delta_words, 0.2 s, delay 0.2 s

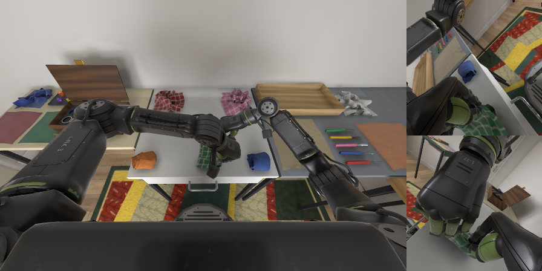R 79 491 316, -20 98 -7, -98 -19 2, 0, tips 14 36 125, 19 49 125, 4 51 125, -12 47 122, -27 49 110. L 76 490 229, -19 97 15, -98 -19 -3, 0, tips 15 -38 125, 22 -51 126, 4 -51 127, -13 -47 122, -28 -49 109. Base. Head 0 55. Camera 1362, 0 82 57, 100 0 0

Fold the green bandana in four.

R right 38 down 37 tipleft 4t503520493i500488496m500496498r500501500l500500500 L right 38 down 37 tipleft 4 open 1t502479492i499512495m501507496r500500500l500499500 B500500500 E499500
